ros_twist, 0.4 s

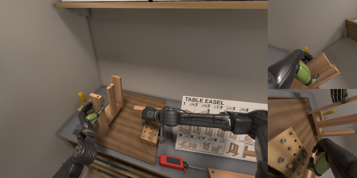R 494 -203 81, 48 -31 -82, 53 85 0, 7, tips 18 31 106, 18 63 108, 6 44 74, -10 40 66, -21 39 60. L 523 80 226, 79 -61 0, -61 -79 0, 53, tips 15 -12 124, 21 -80 125, 5 -81 125, -12 -81 122, -27 -76 109. Base. Head -13 38. Camera 106 -20 631, 77 -17 -61, -22 -98 0

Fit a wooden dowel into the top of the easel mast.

right_twist: {linear: {x: -0.010, y: 0.005, z: -0.049}, angular: {x: -0.01, y: -0.01, z: 0.07}}
right_gripper: {position: 0.007}
right_thumb: {thumb_x: 0.000, thumb_y: 0.000, thumb_z: 0.000}
right_index: {index_x: 0.000, index_y: 0.000, index_z: 0.000}
right_middle: {middle_x: 0.000, middle_y: 0.000, middle_z: 0.000}
right_ring: {ring_x: 0.000, ring_y: 0.000, ring_z: 0.000}
right_little: {little_x: 0.000, little_y: 0.000, little_z: 0.000}
left_twist: {linear: {x: 0.000, y: 0.000, z: 0.000}, angular: {x: 0.00, y: 0.00, z: 0.00}}
left_gripper: {position: 0.039}
left_thumb: {thumb_x: 0.000, thumb_y: 0.000, thumb_z: 0.000}
left_index: {index_x: 0.000, index_y: 0.000, index_z: 0.000}
left_middle: {middle_x: 0.000, middle_y: 0.000, middle_z: 0.000}
left_ring: {ring_x: 0.000, ring_y: 0.000, ring_z: 0.000}
left_little: {little_x: 0.000, little_y: 0.000, little_z: 0.000}
cmd_vel: {linear: {x: 0.000, y: 0.000}, angular: {z: 0.000}}
head: {pan: 0.00, tilt: 0.00}
